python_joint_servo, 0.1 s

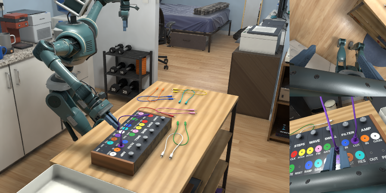R joints 35 108 -72 81 -22 9 131, 377 -741 920, 73 -30 -61, -39 -92 -2, 11. L joints -20 126 52 115 -48 97 -130, 331 251 1153, 0 0 -100, 0 -100 0, 110. Torso joints 357. Base. Camera 546 -1992 1621, -3 91 -41, 100 4 1
right.servo_j([0.615, 1.879, -1.264, 1.411, -0.377, 0.165, 2.287])
right.gripper.move(0.011)
left.servo_j([-0.350, 2.207, 0.907, 2.002, -0.834, 1.687, -2.267])
left.gripper.move(0.110)
torso.move(0.357)
base.move(0.000, 0.000, 0.000)

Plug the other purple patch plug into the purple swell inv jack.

right.servo_j([0.646, 1.874, -1.308, 1.441, -0.363, 0.132, 2.266])
right.gripper.move(0.000)
